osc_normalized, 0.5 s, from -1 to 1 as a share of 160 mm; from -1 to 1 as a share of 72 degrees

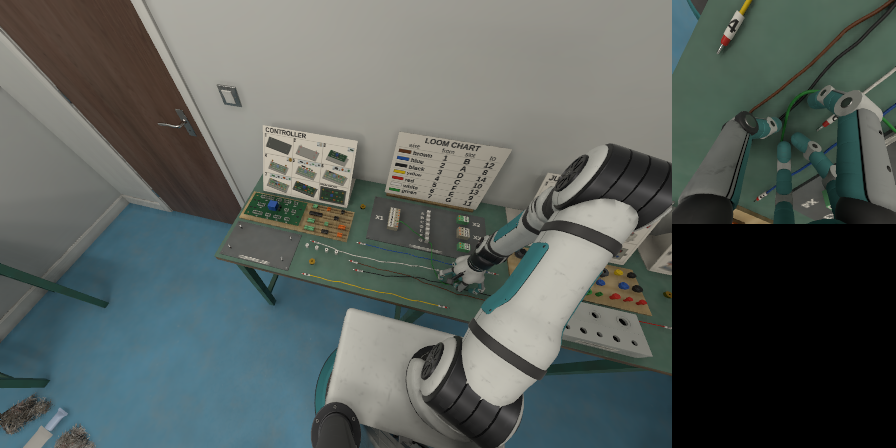R 448 -159 870, 0 0 -100, 98 -19 0, 20, tips 0 -18 147, 53 -17 147, 10 14 147, -11 15 146, -52 -17 147. Base. Camera 11 203 1760, 53 14 -83, 25 -97 0

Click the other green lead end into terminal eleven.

[0.001, -0.003, 0.094, 0.000, 0.000, 0.000, 0.74, 0.000, 0.000, 0.000, 0.000, 0.000, 0.000, 0.000, 0.000, 0.000, 0.000, 0.000, 0.000, 0.000, 0.000, 0.000, 0.000, 0.000, 0.000]
